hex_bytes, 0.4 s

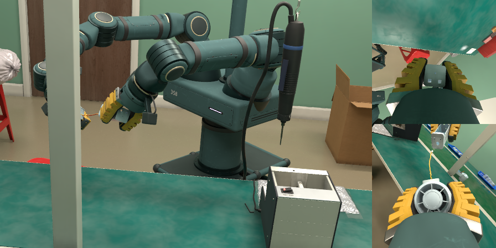R -255 479 1164, 55 29 -79, -54 -60 -59, 51. L -130 420 1030, -56 80 23, -81 -47 -34, 27. Camera 615, 3 38 93, 100 -7 0

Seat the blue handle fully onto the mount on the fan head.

80180080180080080088679A7F685C800800800F0D
